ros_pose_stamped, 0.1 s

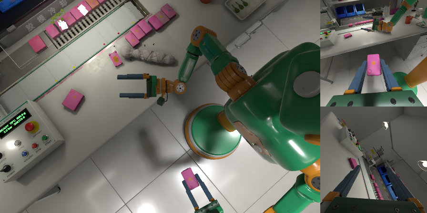R 336 -437 157, 78 -62 6, -41 -43 81, 80. L 358 -1 190, -17 -82 -54, -98 22 -2, 39. Camera 354 -160 1004, -10 -14 -99, -77 64 -1
right_pose: {position: {x: 0.3362, y: -0.4372, z: 0.1570}, orientation: {x: 0.679, y: 0.090, z: 0.503, w: 0.526}}
right_gripper: {position: 0.0800}
left_pose: {position: {x: 0.3579, y: -0.0010, z: 0.1899}, orientation: {x: 0.547, y: -0.688, z: 0.305, w: 0.367}}
left_gripper: {position: 0.0391}

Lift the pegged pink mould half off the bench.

right_pose: {position: {x: 0.3212, y: -0.4782, z: 0.1377}, orientation: {x: 0.715, y: -0.101, z: 0.489, w: 0.489}}
left_pose: {position: {x: 0.3429, y: 0.0191, z: 0.1761}, orientation: {x: 0.544, y: -0.700, z: 0.290, w: 0.361}}
left_gripper: {position: 0.0294}
